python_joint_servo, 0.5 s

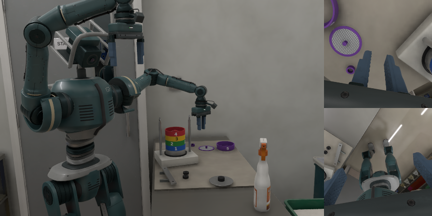R joints 156 8 -129 63 -24 106 -140, 408 -84 572, 0 0 -100, 0 -100 0, 110. L joints 60 114 -79 92 102 -73 -35, 214 649 166, 0 -1 -100, -20 -98 1, 23. Torso joints 489. Base. Camera 1156 -792 601, -64 75 -18, 76 64 -3
right.servo_j([2.728, 0.146, -2.253, 1.094, -0.426, 1.856, -2.444])
right.gripper.move(0.110)
left.servo_j([1.052, 1.995, -1.387, 1.601, 1.788, -1.278, -0.605])
left.gripper.move(0.023)
torso.move(0.489)
base.move(0.000, 0.000, 0.000)

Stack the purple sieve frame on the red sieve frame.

left.servo_j([1.017, 1.612, -1.445, 0.979, 1.839, -1.230, -0.776])
